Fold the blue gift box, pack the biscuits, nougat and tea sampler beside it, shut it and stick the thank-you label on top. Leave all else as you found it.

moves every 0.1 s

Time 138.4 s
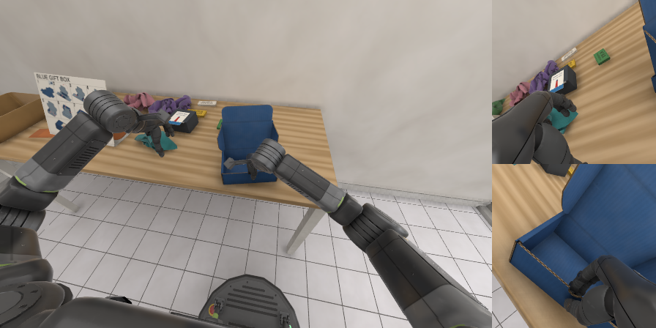C549 R505627349501600495482505598000t515539624i522552625m506550625r490542556l478542551e574600286 L428596362500600505501505400084t515503624i524404625m506404625r490460566l478461559e379578282 E510545

hold
hold
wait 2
R501498498t501527488r500501500 L500498498
hold
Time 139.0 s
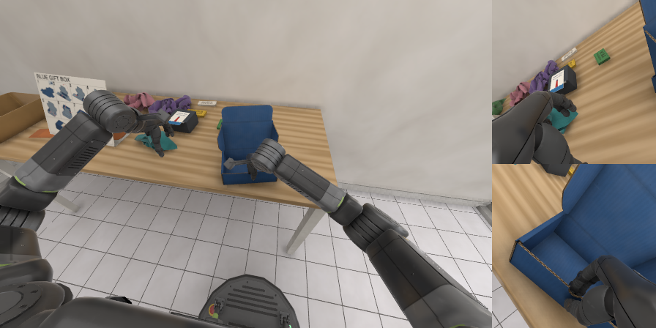C549 R505627349501600495482505598000t515539624i522552625m506551625r490542556l478542551e574600286 L428596362500600505501505400084t515503624i524404625m506404625r490460566l478461559e378578282 E510545

hold
hold
B501502498
B505508491
B510517481
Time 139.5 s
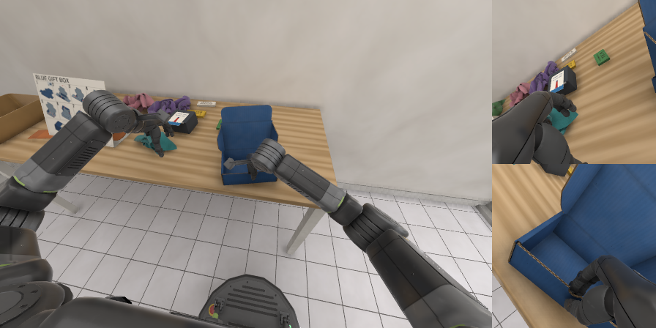C548 R505627349501600495482505598000t515539624i522552625m506551625r490543556l478542551e573600287 L427595362500600505501505400084t515503624i524404625m506404625r490460566l478461559e377578282 E510545

R499500501 B516526470
L498501502 B522534460
B528541453
B532547446
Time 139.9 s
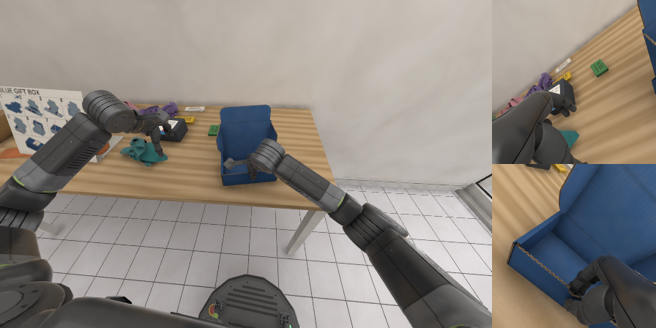C548 R505627349501600495482505598000t515539624i522552625m506551625r490543556l478542551e574600287 L427595362500600505501505400084t515503624i524404625m506404625r490460566l478461559e378578282 E510545

B535552439
B536553436
B538555435
B539556434
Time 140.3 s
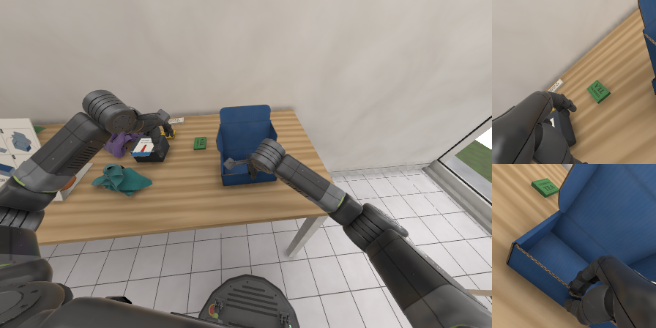C548 R505627349501600495482505598000t515539624i522552625m506551625r490543556l478542551e574600287 L428596362500600505501505400084t515503624i524404625m506404625r490460566l478461559e379578282 E510545

B537554436
B534550440
B531546446
B526540454
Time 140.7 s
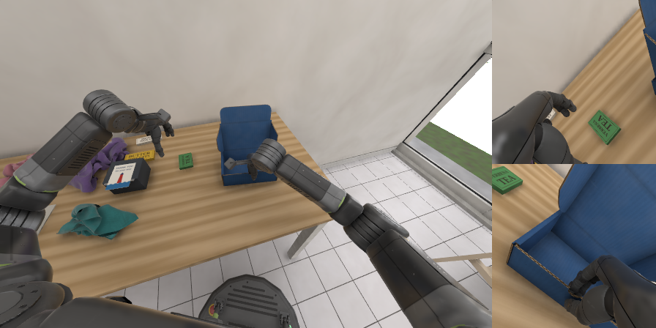C549 R506627348501600495482505598000t515539624i522552625m506551625r490543556l478542551e576600286 L428596362500600505501505400084t515503624i524404625m506404625r490460566l478461559e380578281 E510545

B521533462
B516524471
B510515482
hold
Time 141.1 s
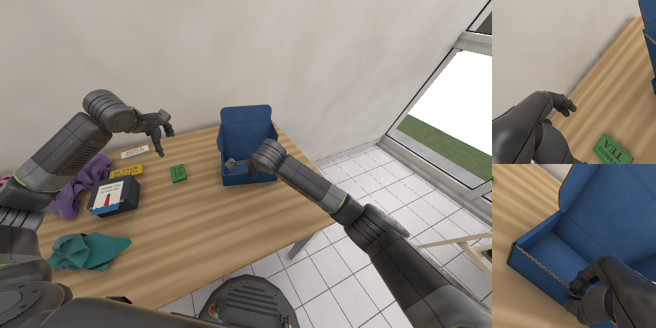C549 R506627348501600495482505598000t515539624i522552625m506551625r490543556l478542551e576600285 L429596361500600505501505400084t515503624i524404625m506404625r490460566l478461559e379578281 E510545

Rt501527487i499487494m499488493
hold
Ri498488495m500488494
Ri497490496m502490494
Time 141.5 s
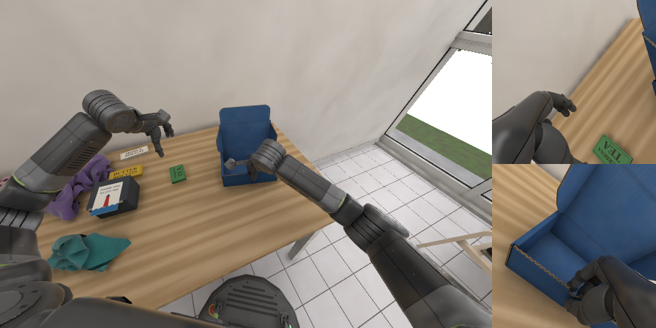C548 R505627349501600495482505598000t514539624i524551625m502550625r490543556l478542551e574600287 L428595362500600505501505400084t515503624i524404625m506404625r490460566l478461559e378578282 E510545

hold
hold
Ri497488495m502489494
hold
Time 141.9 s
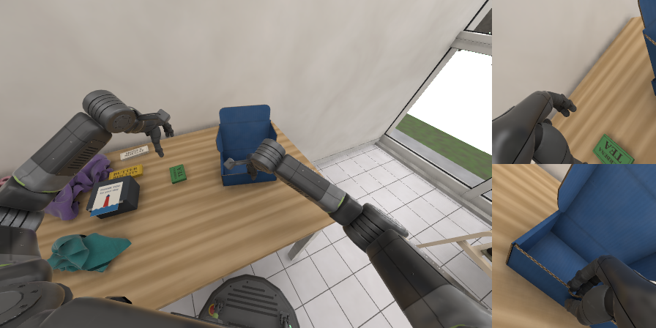C549 R505627349501600495482505598000t515539624i525552625m504551625r490543556l478542551e574600286 L428596362500600505501505400084t515503624i524404625m506404625r490460566l478461559e378578281 E510545

hold
hold
Rt500514495i497494498m499494497 L484502500500496500500t500499500i500501500m500501500
Rt499500500i499500500m499500500 L467506500499492500500
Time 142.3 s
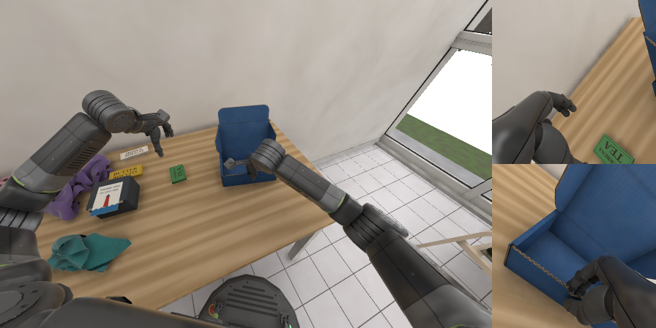C549 R505627349501600495482505598000t516539624i525552626m506551625r490543556l478542551e574600286 L426596362500600505503505400084t515503624i524404625m506404625r490460566l478461559e377578280 E510545

Rt500499500i500501500m500501500 L458507500499491500500t500499500
Rt500499500i501502500m500501500 L459507499499491500500
Rt500499500i501502500m500502500 L460507500499490500500
Rt500498500i500503500m500503500 L460507500499490500500
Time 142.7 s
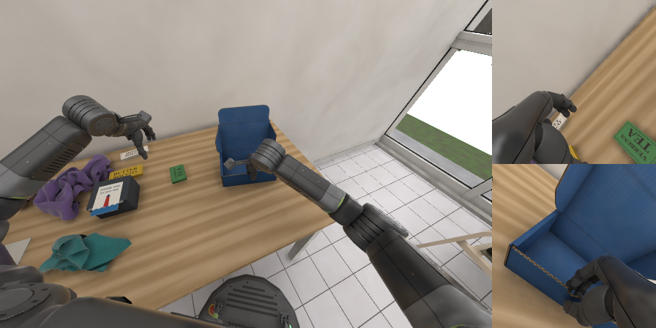C549 R505627349501600495482505598002t515536625i526554626m505553626r490543556l478542551e574600286 L408600363500600503516503401082t515502624i524405625m506405625r490460566l478461559e372572272 E510545

Rt500492500i500510500m500510500r500500503l501498502 L459507501499490500500
Rt500490500i499512500m501512500r500499504l501497503 L459506500499490500500
Rt500494500i499509500r500497504l500498505 L460507500499490500500
R501496499i499504500r500498505 L460508500499491500500
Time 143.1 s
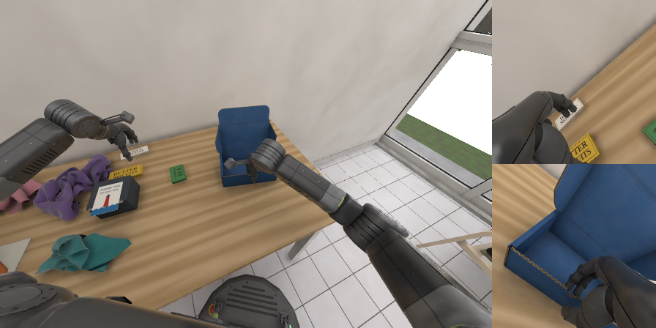C549 R505627349501600495482505598023t515528625i525566626m506565625r490541560l479539554e574600286 L391603363500600501530501405082t515502624i524405625m506405625r490460566l478461559e368567267 E510545

R501485499500502500500i499501500r500499505l500500503 L461512498499492500500
R500471498500503500500r500501503 L464517496499493500500
R499464497500504500500r500500502l501500502 L469523493
R503465498501504500500r500500502 L475526491
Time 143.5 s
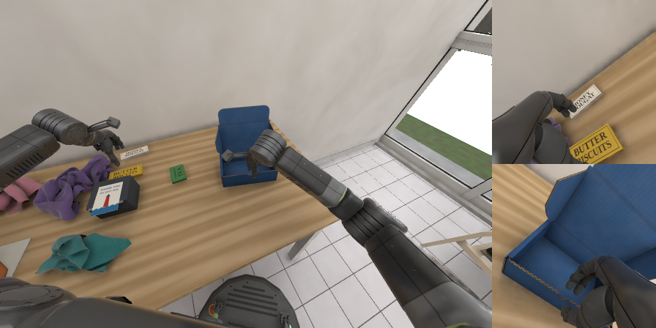C549 R505618348501600495485505599024t515528625i524567626m506566626r490540565l479539558e573596289 L376611362500600500539500408082t515502624i524405625m506405625r490460566l478461559e366561263 E510545

R521475502502500501500l500500502 L486518493
R541485507504496501500
R554491510505494501500
R555492510505494501500
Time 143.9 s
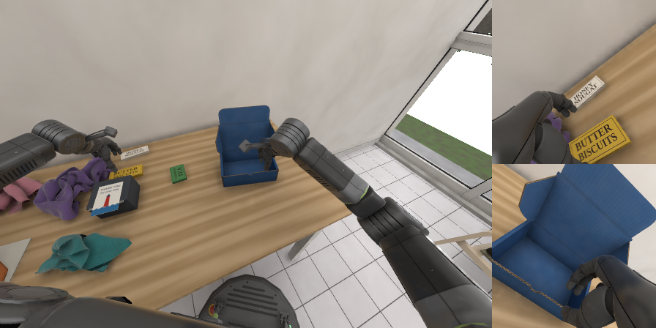C549 R519610351500600500482500598024t515528625i524567626m506566626r490540566l478539560e584594287 L373616361500600500539500408082t515502624i524405625m506405625r490460566l478461559e366557261 E510545

R553492509505494502500e542495481
R553491508505494502500
R553488507505494501500
R552487506505494501500
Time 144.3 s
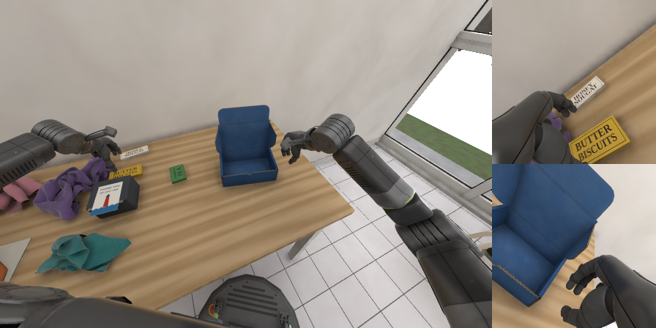C549 R540607355497600507474493596024t515528625i524567626m506566626r490540566l478539560e600592278 L372616361500600500539500408082t515502624i524405625m506405625r490460566l478461559e365557261 E510545

R552485506505494502500
R552485505505494502500
R553484505505494501500
R549485504505495501500
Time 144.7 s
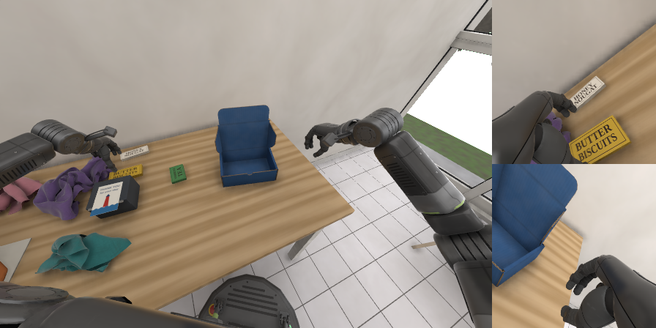C549 R561601358495599513465486593024t515528625i524567626m506566626r490540566l478539560e612588269 L372616361500600500539500408082t515502624i524405625m506405625r490460566l478461559e365557261 E510545

R532490503504497501500
hold
hold
R500499499
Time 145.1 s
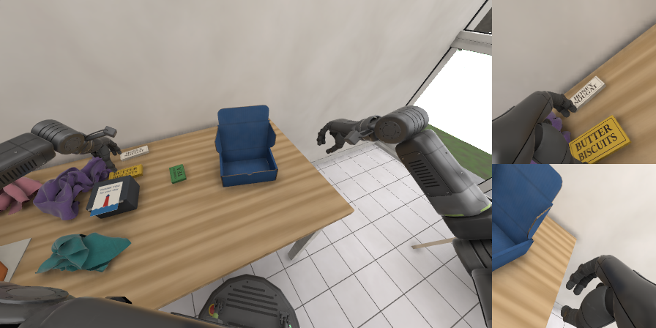C549 R569598359493598517463482591024t515528625i524567626m506566626r490540566l478539560e615587266 L372616361500600500539500408082t515502624i524405625m506405625r490460566l478461559e365557261 E510545

hold
L501506499
L501521499
L501533500
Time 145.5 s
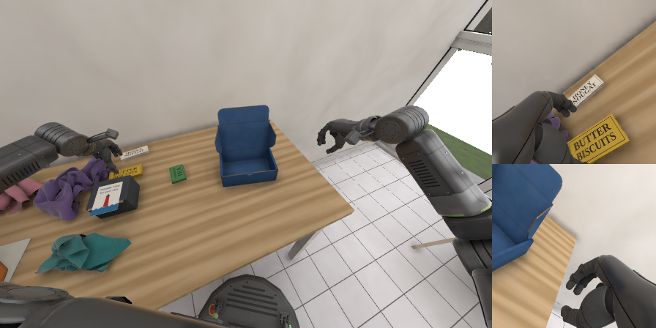C549 R569598359493598517463482591024t515528625i524567626m506566626r490540566l478539560e615587266 L372619361500600500539500408082t515502624i524405625m506405625r490460566l478461559e365559261 E510545

L501537500
L501532500
L500527499
L501517499
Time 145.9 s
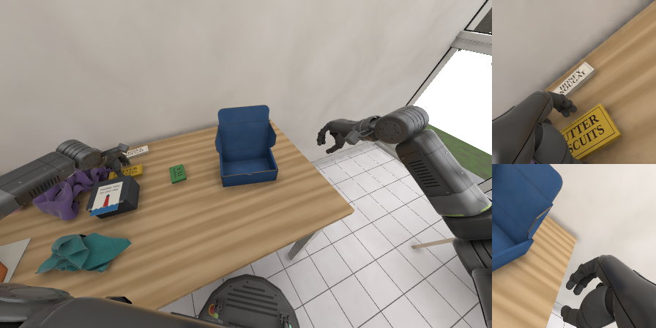C549 R569598359493598517463482591024t515528625i524567626m506566626r490540566l478539560e615587266 L372633361500600500539500408082t515502624i524405625m506405625r490460566l478461559e367568262 E510545

L501507499
hold
hold
Lt500495500i500506500m500505500
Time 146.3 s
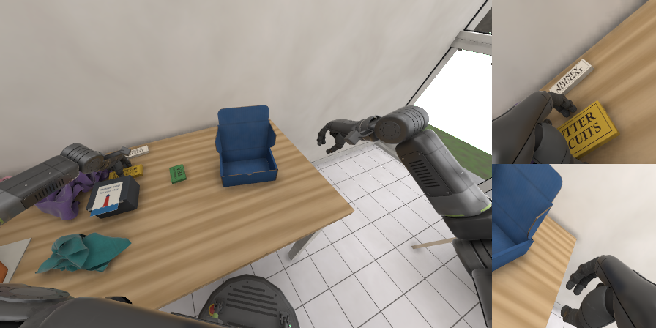C549 R569598359493598517463482591024t515528625i524567626m506566626r490540566l478539560e615587266 L372636361500600500539500408081t515502624i524405625m506405625r490460566l478461559e367570262 E510545

hold
Lt500495500i500506500m500505500
Lt500495500i500506500m500505500
Lt500495500i500506500m500505500
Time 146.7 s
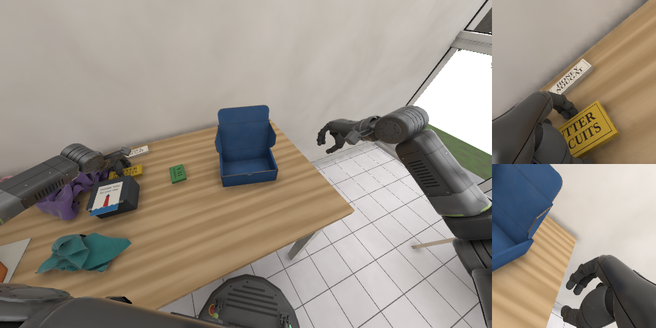C549 R569598359493598517463482591024t515528625i524567626m506566626r490540566l478539560e615587266 L372636361500600500539500408067t515495624i524414625m506410625r490460566l478461559e367569262 E510545

Lt500495500i500506500m500505500
Lt500496500i500506500m500505500
Lt500496500i500505500m500505500
Lt500496500i500505500m500505500
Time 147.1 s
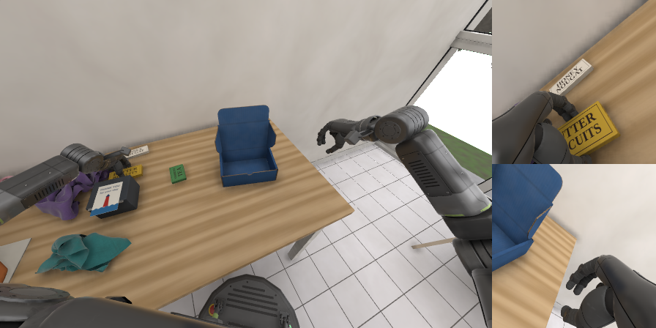C549 R569598359493598517463482591024t515528625i524567626m506566626r490540566l478539560e615587266 L372636361500600500539500408058t515490624i524420625m506416625r490460566l478461559e367569262 E510545

Lt500501500i500499500m500505500
Lt500501500i500499500m500505500
Lm500505500
Lm500504500
Lt500494500i500503500m500501500
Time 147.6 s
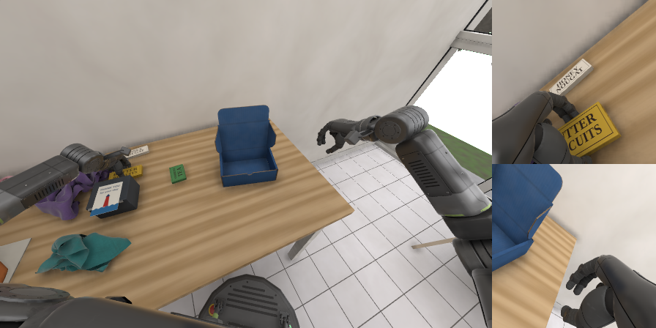C549 R569598359493598517463482591024t515528625i524567626m506566626r490540566l478539560e615587266 L372636361500600500539500408057t515492624i524419625m506421625r490460566l478461559e367569262 E510545

Lt501488500i499505500m500502500r500500497l501499498
Lt501483499i499507500m500505499
L501488500t500485499m500506499r500500497l501500497
L500469500t500485498i500509499m500508498r500500497l500500498
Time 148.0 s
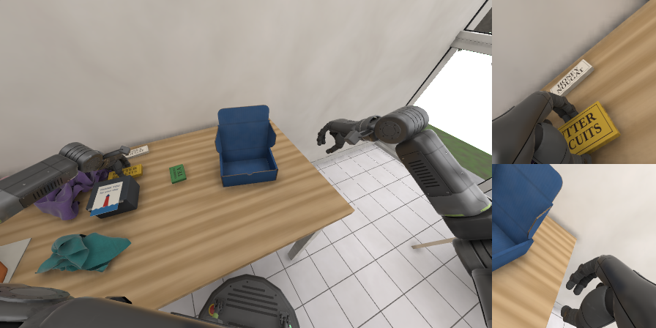C549 R569598359493598517463482591024t515528625i524567626m506566626r490540566l478539560e615587266 L372633361500600500539500408053t515489625i523420626m506420625r490460563l479461556e367569262 E510545

L500452500l500500498
L502447499r500500497l500500498
L510452498
L522461495t501485499i499507499r500500497l500499498
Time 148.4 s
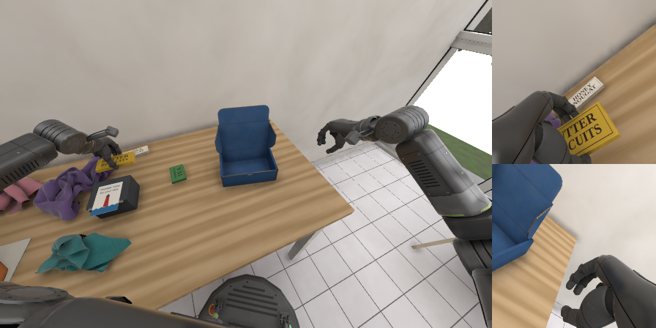C549 R569598359493598517463482591024t515528625i524567626m506566626r490540566l478539560e615587266 L374614361500600500539500408053t515489624i524421625m506421625r490460560l479461554e365558261 E510545

L534470493
L543479492
L537487493m500507499r499499498l500499498
L520493496
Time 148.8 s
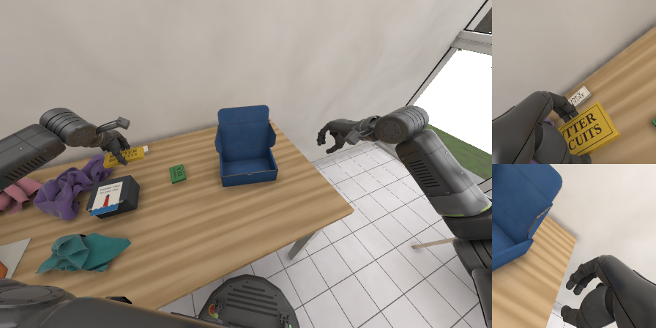C549 R569599359493598517463482591024t515528625i524567626m506566626r490540566l478539560e615587266 L389606358500600500539500408053t515489624i524421625m506421625r490459557l478459552e366560262 E510545

hold
Lt502485498r500498499l500499499
hold
L504499499
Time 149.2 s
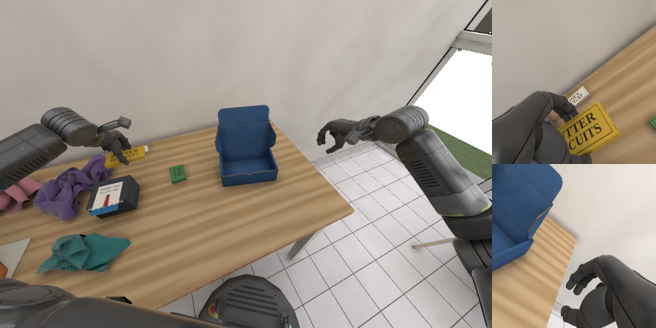C549 R569598359493598517463482591024t515528625i524567626m506566626r490540566l478539560e615587266 L389606358500600500539500408053t515489624i524421625m506421625r490457556l478458551e366561263 E510545

L522499495500502500500
L542500491500504500500
L554500488500505500500e508525513
L556499488500505500500e511528517
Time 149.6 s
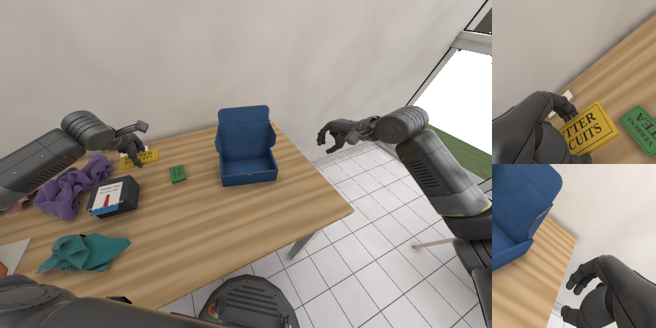C549 R569599359493598517463482591024t515528625i524567626m506566626r490540566l478539560e615587266 L406607354500600500534500406053t516489624i524421625m506421625r490457556l478458551e368568266 E510545

L555499488500506500500
L554500489500506500500
L553500489500505500500
L554500489500505500500
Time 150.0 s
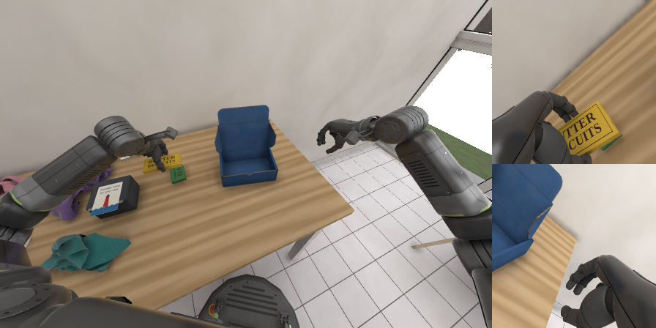C549 R569599359493598517463482591024t515528625i524567626m506566626r490540566l478539560e615587266 L428607350500600500527500404053t516489624i524421625m506421625r490457556l478458551e375580275 E510545

L554500488499505500500
L555500489499506500500
L554500491500506500500
L554501494500506500500
